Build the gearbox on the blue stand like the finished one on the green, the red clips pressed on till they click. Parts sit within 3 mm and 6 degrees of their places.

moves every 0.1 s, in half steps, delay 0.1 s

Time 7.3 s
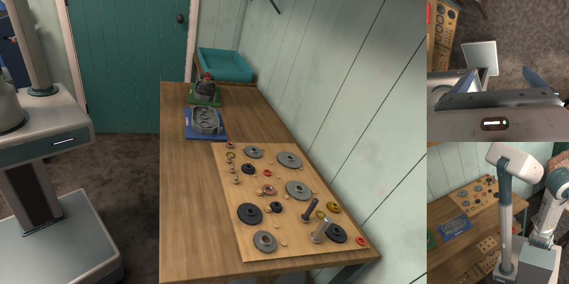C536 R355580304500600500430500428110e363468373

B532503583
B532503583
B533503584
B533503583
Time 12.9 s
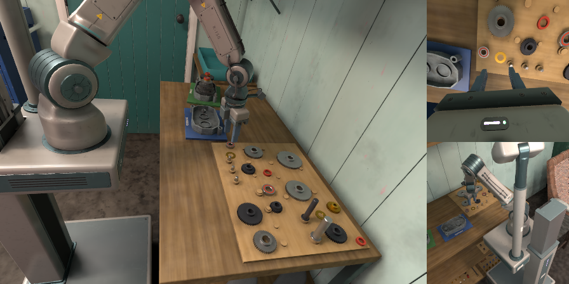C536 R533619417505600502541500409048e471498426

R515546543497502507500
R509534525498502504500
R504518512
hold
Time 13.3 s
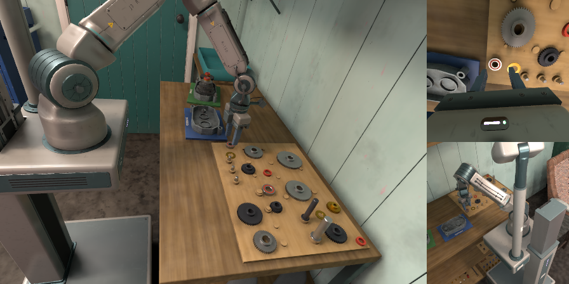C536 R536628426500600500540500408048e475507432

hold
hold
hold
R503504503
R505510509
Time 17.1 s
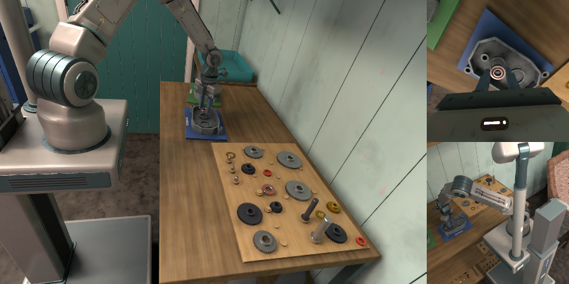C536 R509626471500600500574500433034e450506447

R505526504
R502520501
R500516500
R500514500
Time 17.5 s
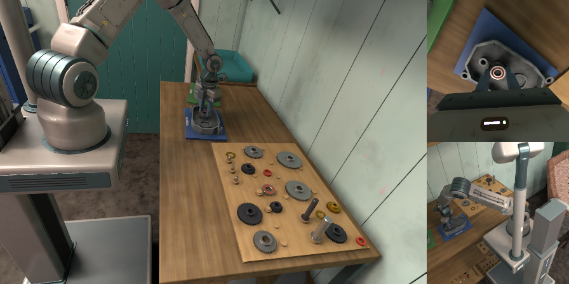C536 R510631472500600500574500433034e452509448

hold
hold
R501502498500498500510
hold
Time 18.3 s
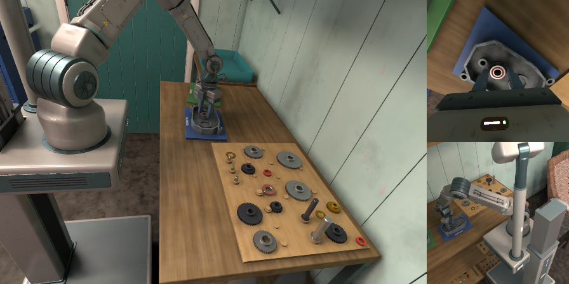C536 R510629472500600500575500434044e452508448

hold
R500498500
R500500500500500500470
hold
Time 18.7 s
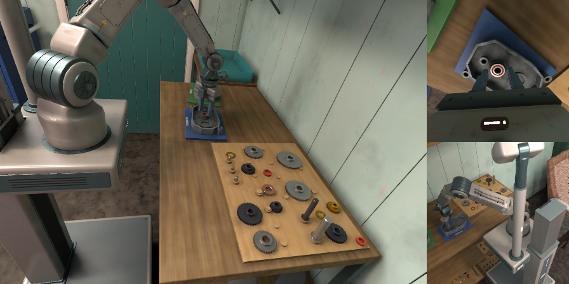C536 R510628472500600500575500434043e452507447

R500500500
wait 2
R500504500
R500510500
R500516500
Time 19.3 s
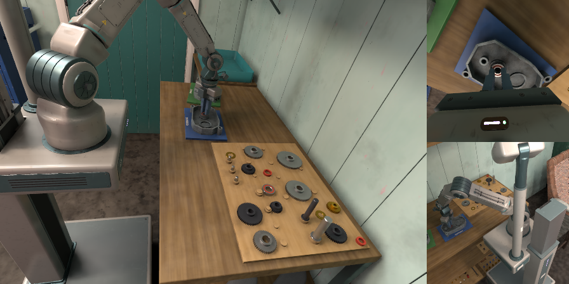C536 R510629472500600500575500434014e452507447

R500518500
R500522500
R501528498
R501534498
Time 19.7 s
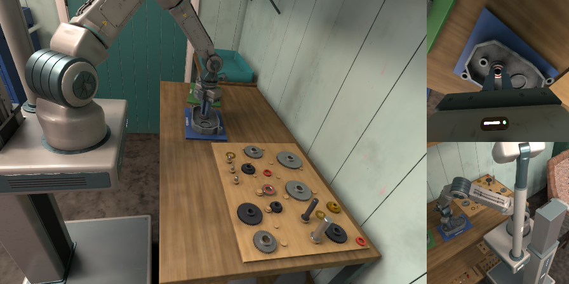C536 R510630472500600500575500434014e453509448

R498536499
R498538499
hold
R503504503
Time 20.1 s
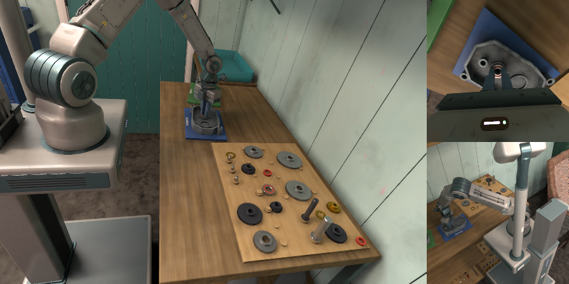C536 R510631472501600500575500434014e453509448

hold
hold
hold
hold
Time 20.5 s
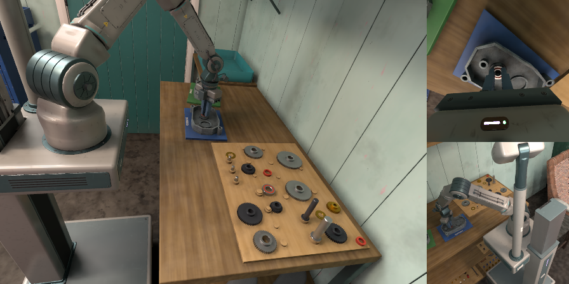C536 R510631473500600500575500434014e453509448

R499502497
R499500497
R500492494
R506472485500504500500
R518458467500508500540
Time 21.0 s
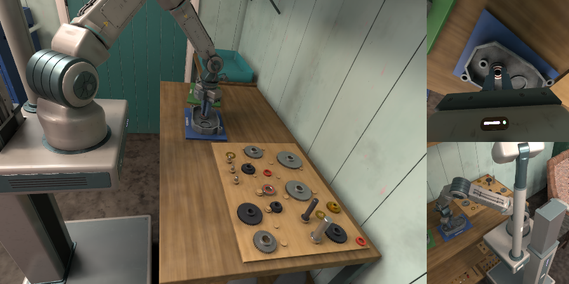C536 R510630472500600500575500433014e453507447

R534464439500512500540
R550480417500518500529
R554494408500522500500e538490472
R554504403500524500500e543498475
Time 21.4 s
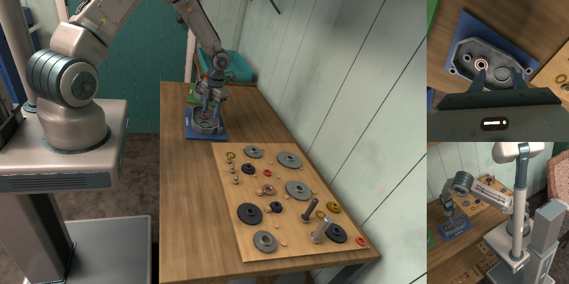C536 R518623458500600500567500425055e458502440

R555508404500526500500e548502473
R556508402500526500500e549506471
R554508403500526500500
R554506403500528500500
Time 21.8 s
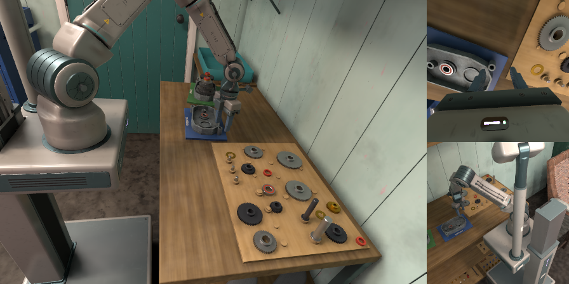C536 R530625436500600500551500414055e469503433

R555506404500528500500
R555506404500528500500
R555508404500528500500e550522469
R555508404500528500500
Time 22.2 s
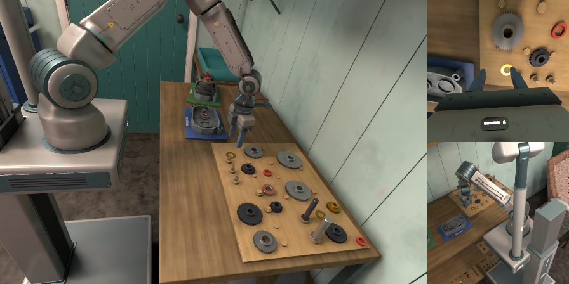C536 R542626415500600501532500405055e481507426

R555506404500526500500
R554506403498526499500
R554508403498524499500
R555508406500522500500e550536458
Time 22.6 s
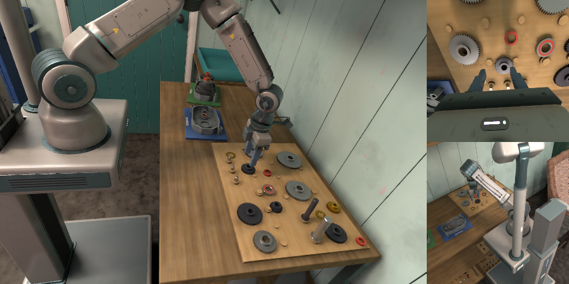C536 R553628394500600500513500401055e492512417

R553508410500520500500
R543510423500516500500
R531514441500510500500
R519514465
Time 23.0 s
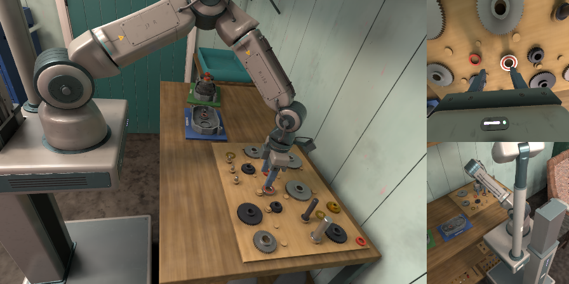C536 R563629378500600500500500400055e499518410

R509508484
hold
hold
hold
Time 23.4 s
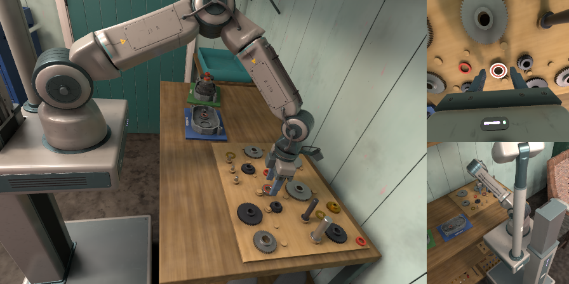C536 R565631373500600500499500400055e502521406

hold
R496502498
R493506497500502500500
R494512498
R498518499
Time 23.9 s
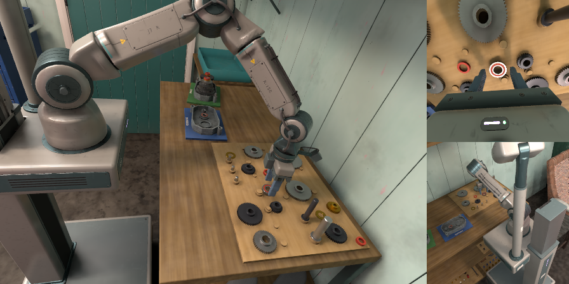C536 R564633373500600500498500400055e502521406

R500518500
R500514500
hold
R500502500
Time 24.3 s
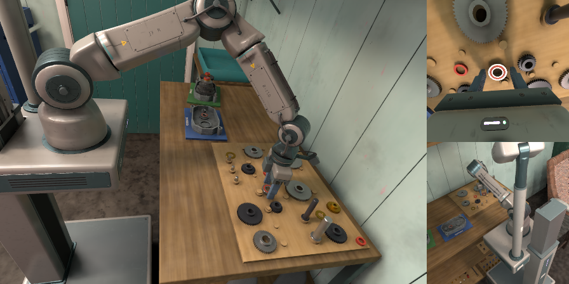C536 R564636373500600500498500400055e503523406

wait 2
R500500500501500498460
R500500500501500498460
R500500500500500500460
R500500500500500500490
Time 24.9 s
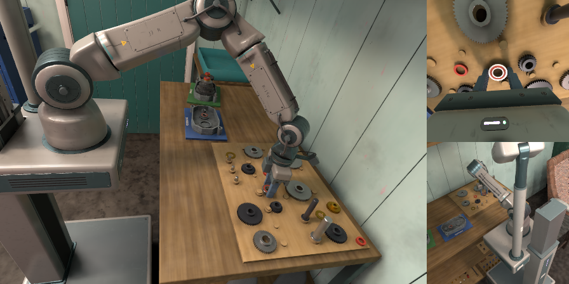C536 R564636373500600500498500400041e503523406

R498488506500498500490
R490468513500498500490
R477458534500494500500e469464528
R458464563500488500500
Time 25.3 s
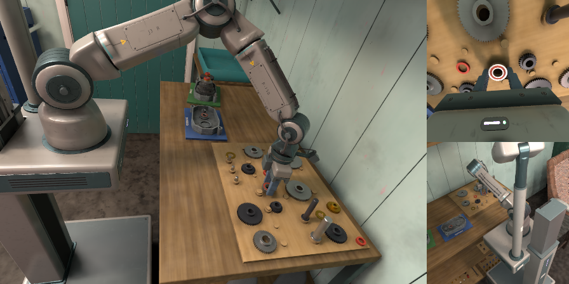C536 R564633374500600500499500400041e501520407

R447476586499482502500
R440484592499478502500
R438488591500476500500
R439488594500474500500e444466546
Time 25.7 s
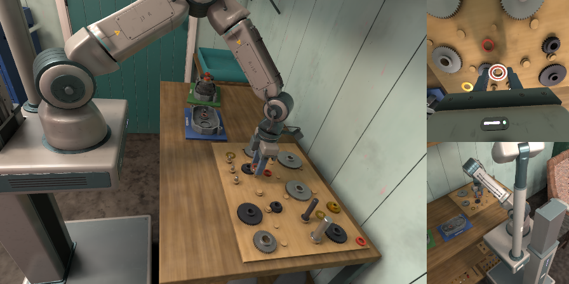C536 R552627393500600500513500401041e488509418

R439488594500474500500e442472545
R439490594500474500500e443474539
R440488592500472500500e445476533
R440488592499472502500e445478533
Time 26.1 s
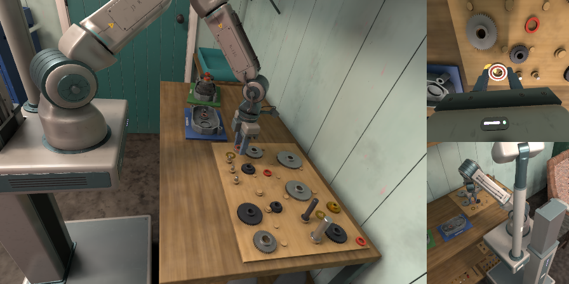C536 R539624413501600500532500405041e475502427

R440488592499472502500e446482531
R440488592500474500500e445484529
R440490592500476500500e445486527
R439492594500476500500e447492528
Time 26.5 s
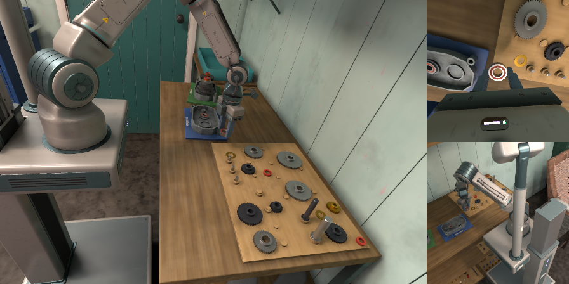C536 R526622433500600500551499414041e463499433

R442502591502478501500e453500528
R446516582502480501500e465510531
R458530563500486500500
R476538537500492500500
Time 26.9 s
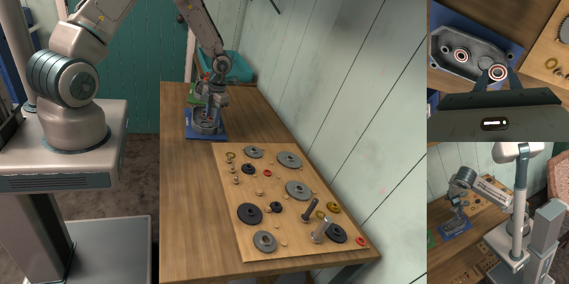C536 R514624452500600500564500423041e455500440

R491532516
hold
R500502500
hold
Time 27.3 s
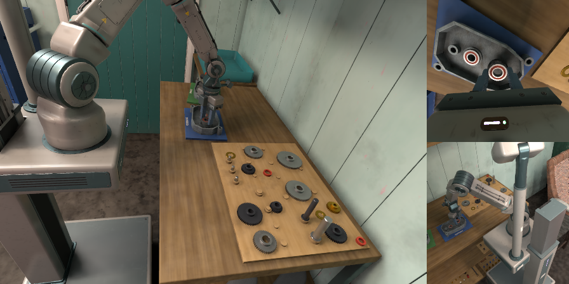C536 R512629456500600500565500424041e456503442

hold
R499506497
R497512497
R498514499500498500500
